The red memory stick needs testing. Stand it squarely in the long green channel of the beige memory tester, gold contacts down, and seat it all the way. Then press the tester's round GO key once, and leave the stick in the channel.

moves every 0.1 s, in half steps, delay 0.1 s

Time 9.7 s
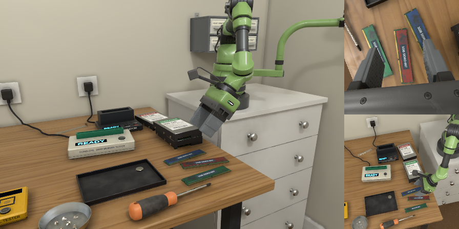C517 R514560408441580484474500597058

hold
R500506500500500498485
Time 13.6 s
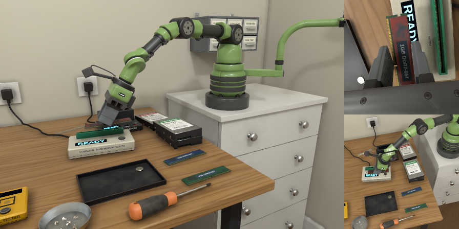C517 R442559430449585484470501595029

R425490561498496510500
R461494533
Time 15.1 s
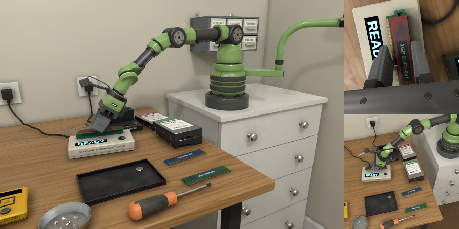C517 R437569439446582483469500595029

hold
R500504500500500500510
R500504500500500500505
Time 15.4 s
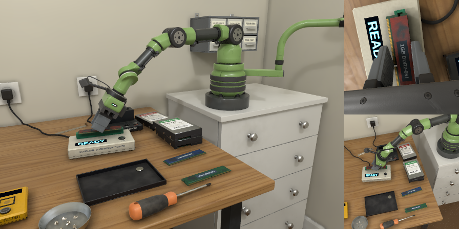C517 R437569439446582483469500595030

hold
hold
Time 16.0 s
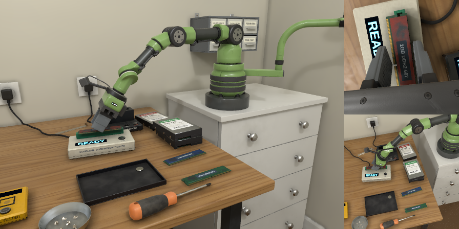C517 R437567440446582483469500595034

R493494507
R495508505
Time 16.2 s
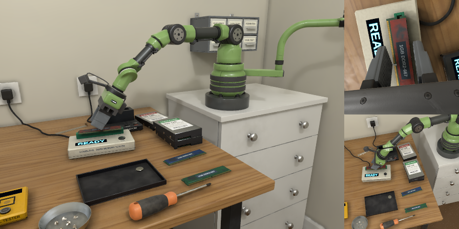C517 R436566440446582483469500595034

R497522504
R500532502
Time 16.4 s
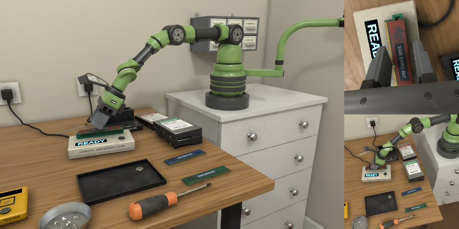C517 R436567440446582483470500595034

R500532500
R500522500
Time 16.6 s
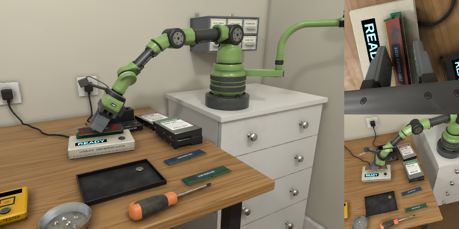C517 R436570441446582483470500595034

hold
hold
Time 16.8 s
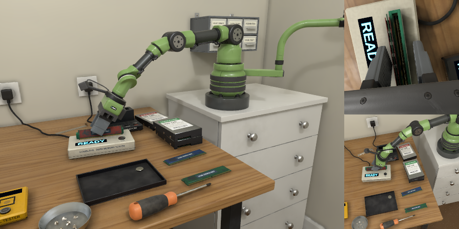C517 R436572441446582483469500595034

hold
hold
R499486494
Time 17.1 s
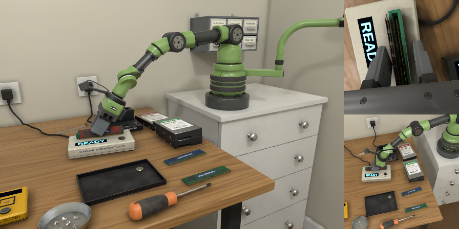C517 R436572441446582483469500595034

R499474486
R497474481
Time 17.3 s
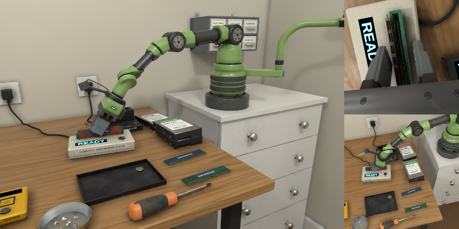C517 R436571440446582483469500595034

R497486481
R499496486
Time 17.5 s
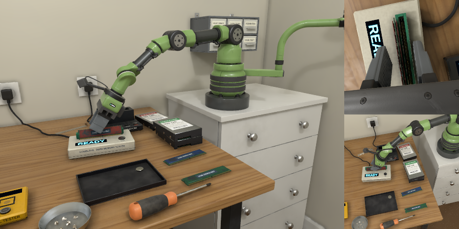C517 R436569438446582483470500595034

R500500492
hold
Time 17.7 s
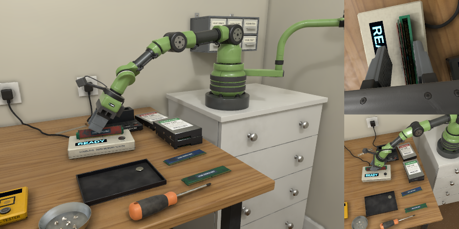C517 R436569437446582483469500595034

R500500500500500502466
hold
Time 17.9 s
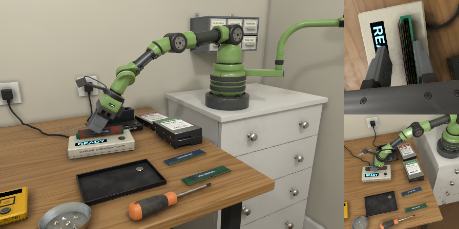C517 R436569437446582483470500595023

hold
R500500500
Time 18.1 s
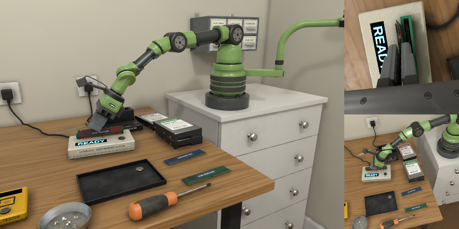C517 R436569437445582483470500595004

R500498500
R500484500
R500470500
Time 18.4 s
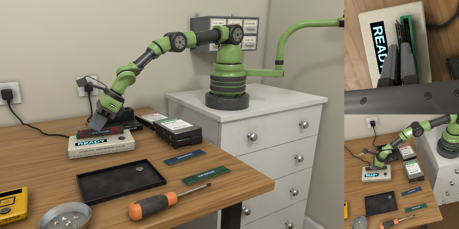C517 R436568437445582483470500595004

R498464502
R497466504
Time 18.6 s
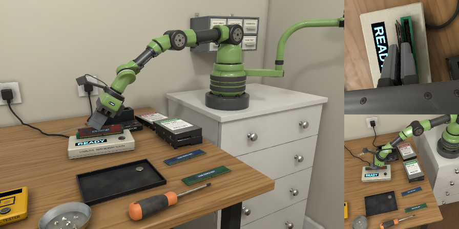C517 R436566437445582483470500595004

R496478509
R495490515
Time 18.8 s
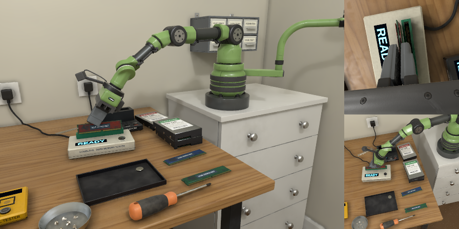C517 R435563437445582483469500595004

R495502515
R496506511
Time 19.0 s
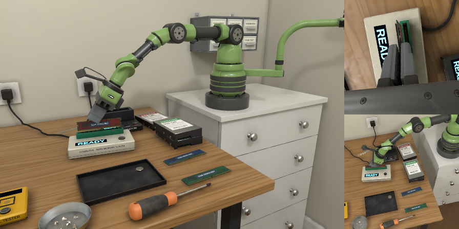C517 R435562439445582482469500595004

R497506506
R500504502
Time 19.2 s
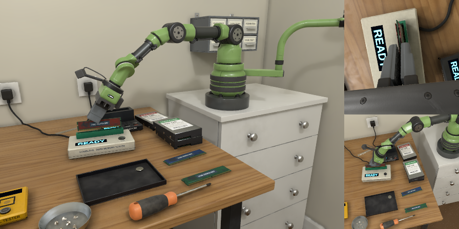C517 R435563439445582482470500595004

R500502500
hold
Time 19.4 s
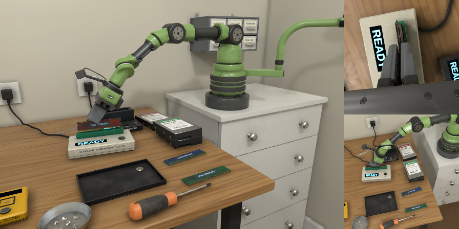C517 R435563440445582483470500595004

hold
R500508500
R500516500
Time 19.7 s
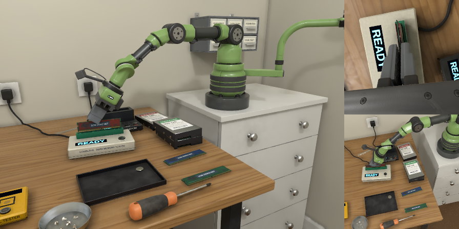C517 R435563440445582483470500595004

R500520500
R502520500
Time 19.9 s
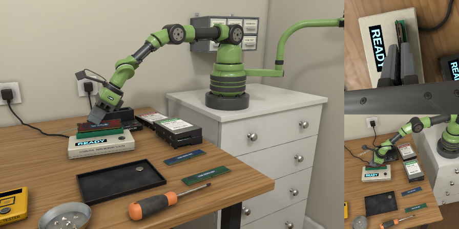C517 R435565440445582483470500595004

R502516498
R502514498
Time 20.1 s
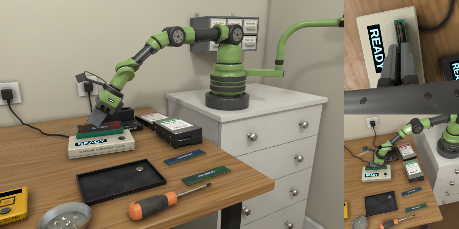C517 R435566440445582483470500595004

R502508500
R499504504
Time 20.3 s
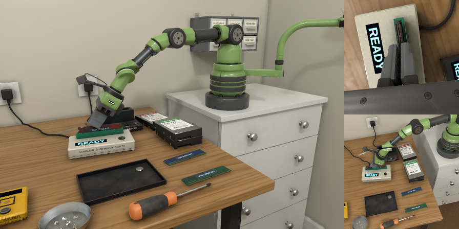C517 R435567440445582483469500595004

hold
hold
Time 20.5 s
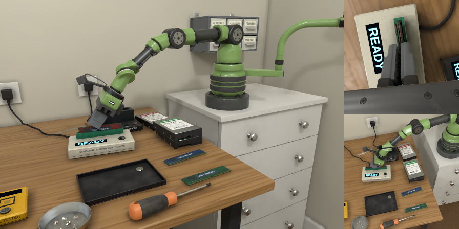C517 R435567440445582482469500595004

R498506502
R496506499
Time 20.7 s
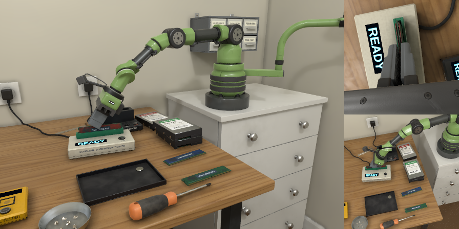C517 R435567440445582482469500595004

R496510499
R500512500
